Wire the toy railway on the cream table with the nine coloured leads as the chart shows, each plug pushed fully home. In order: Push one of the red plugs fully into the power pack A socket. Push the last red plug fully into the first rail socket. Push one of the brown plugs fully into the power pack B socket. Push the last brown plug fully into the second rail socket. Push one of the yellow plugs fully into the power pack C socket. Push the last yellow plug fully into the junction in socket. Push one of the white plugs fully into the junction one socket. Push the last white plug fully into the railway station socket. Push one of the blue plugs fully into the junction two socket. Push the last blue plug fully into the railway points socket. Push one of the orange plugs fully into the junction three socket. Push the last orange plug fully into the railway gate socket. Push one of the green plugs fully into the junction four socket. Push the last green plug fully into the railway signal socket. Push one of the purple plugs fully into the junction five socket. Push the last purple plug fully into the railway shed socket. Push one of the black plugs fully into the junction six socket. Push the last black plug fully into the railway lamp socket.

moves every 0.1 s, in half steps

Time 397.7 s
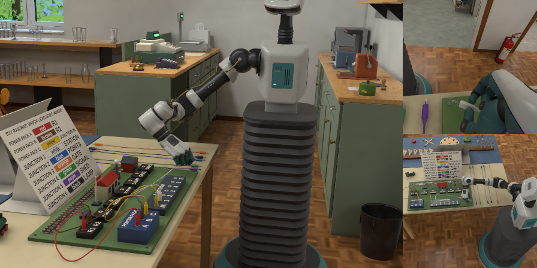C516 R488655689523593529576501435000t518535606i519556607m507544565r490542558l478541553e482617763

R475422430483508521500m500501498
R475426422480506524500t501508497
R473428421481506527500t501509496i502492496
R472428423481508527500t501510495i502490495
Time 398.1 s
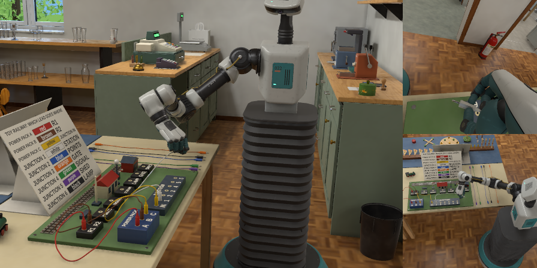C516 R482641673509598517572505431000t518535606i519556608m507545563r490543556l478542551e484615751

R472426423479508526500t501512494i502489493
R474428423479508526500t501513493i502487492
R474428423480508529500t502515492i502486491
R474428423480508529500t502517491i502485490
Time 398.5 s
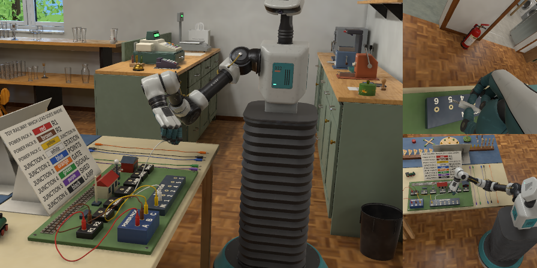C516 R475627657491600503567508426000t518535606i519556608m507545563r490543556l478542551e489613735

R474430423480506529500
R474430423478506528500m500500499
R474430423478508528500t502516490
R473430421478508528500
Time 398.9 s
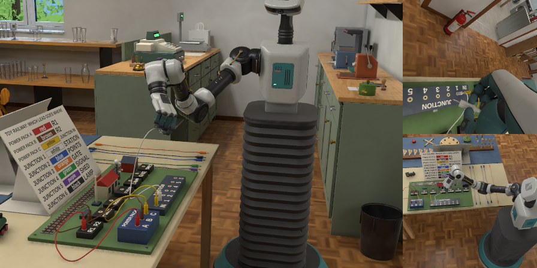C516 R468613640473596490561509422000t518536606i519556608m507545563r490543556l478542551e497607719

R473432421480508529500
R471438420480508531500
R470446418477508532500
R469466419477508532500
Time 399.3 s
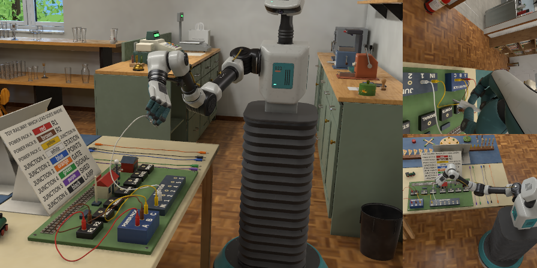C516 R461600623454586479555509417000t518536606i519556608m507545562r490543556l478542551e504597707

R469486426477508532500
R468510432474508533500
R470532439474508533500
R470556445474508533500
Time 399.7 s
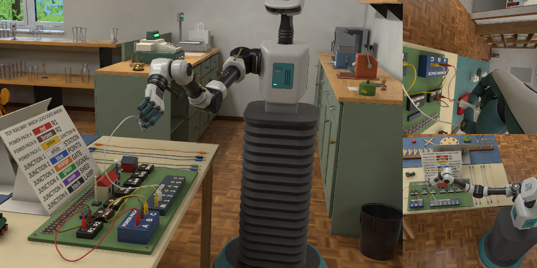C516 R453601608436571470548506413000t518536606i519556608m507545562r490543556l478542551e510595703

R471574452474508533500
R466590472477508532500
R464598493478508528500
R461596528484506520500
